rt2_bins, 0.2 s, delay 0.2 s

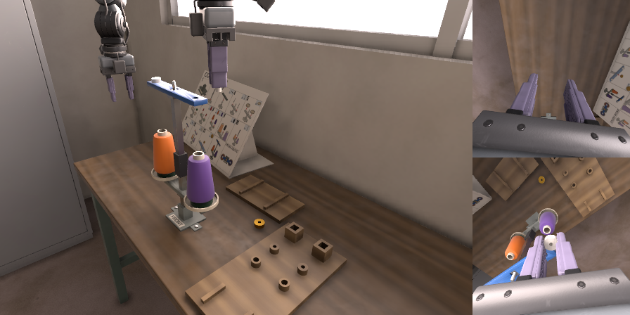R 318 -108 393, 0 0 -100, -43 -90 0, 19. L 282 382 254, 0 0 -100, 99 -13 0, 42. Base. Camera -9 -592 528, 54 70 -46, 80 -61 1

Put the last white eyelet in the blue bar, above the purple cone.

0 121 136 119 127 128 126 255 128 128 128 128 128 128 140 128 128 128
